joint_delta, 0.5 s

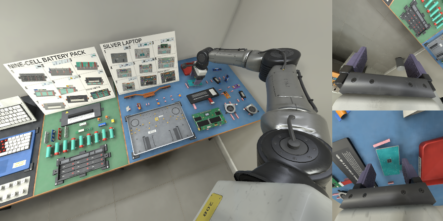R joints 56 76 -80 75 97 -62 -60, 449 -606 53, 7 14 -99, 81 -58 -3, 66. L joints 125 60 -112 93 107 -98 31, 511 403 416, 0 0 -100, 0 -100 0, 94. Torso joints 384. Base. Head -48 62. Camera 203 -48 694, 31 -35 -88, -74 -67 0

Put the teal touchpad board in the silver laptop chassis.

R480472498458504518486500 B500500500 E500500
